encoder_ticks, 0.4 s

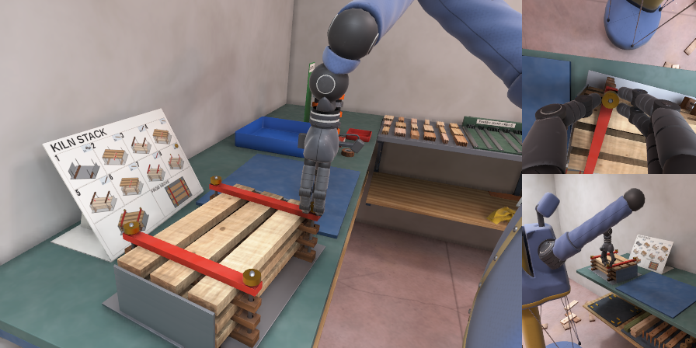R joints 126 24 -110 133 -64 21 89, 516 -25 1013, -1 0 -100, -34 94 0, 27, tips 0 -25 176, 15 24 177, -15 25 178. Torso joints 623. Base. Camera 193 617 1372, 55 -74 -39, -79 -61 5
3482,2316,794,3562,1319,2285,3055,27,0,-25,176,15,24,177,-15,25,178,623,0,0,2048

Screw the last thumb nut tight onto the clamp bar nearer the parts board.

3496,2309,778,3561,1336,2286,2558,30,0,-27,177,15,26,178,-15,25,177,623,0,0,2048
